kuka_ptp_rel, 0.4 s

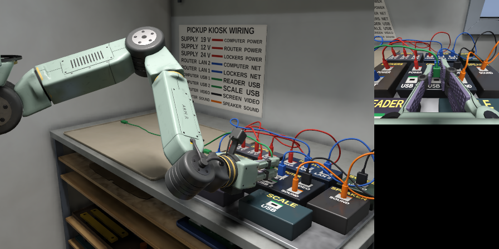R joints 19 110 120 109 140 107 -131, 659 -422 894, 98 1 -21, 1 -100 0, 16. Torso joints 615. Base. Camera 36 -839 1207, 65 71 -28, 74 -67 -1

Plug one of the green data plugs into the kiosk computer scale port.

PTP_REL {A1 0.17, A2 -0.63, A3 0.56, A4 -0.54, A5 0.53, A6 -0.28, A7 -0.19}
GRIP(10.0)
